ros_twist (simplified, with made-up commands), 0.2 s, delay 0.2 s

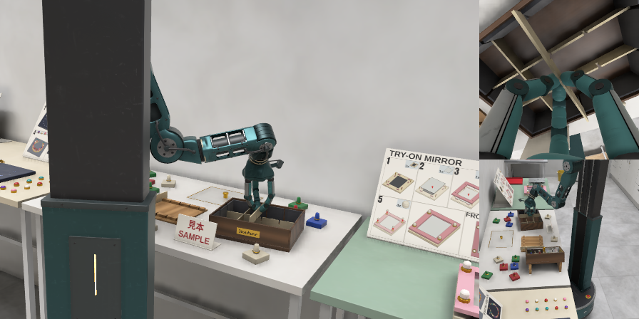R 197 -386 85, 2 -8 -100, -99 -16 0, 0, tips 0 -7 151, 9 5 153, -6 4 152. Base. Camera -1104 -286 538, 97 -3 -23, -1 -100 6

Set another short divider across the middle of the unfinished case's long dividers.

twist: {linear: {x: 0.000, y: 0.006, z: -0.016}, angular: {x: 0.00, y: 0.00, z: 0.00}}
gripper: {position: 0.008}
thumb: {thumb_x: 0.000, thumb_y: 0.000, thumb_z: 0.000}
index: {index_x: 0.000, index_y: 0.000, index_z: 0.000}
middle: {middle_x: 0.000, middle_y: 0.000, middle_z: 0.000}
cmd_vel: {linear: {x: 0.000, y: 0.000}, angular: {z: 0.00}}
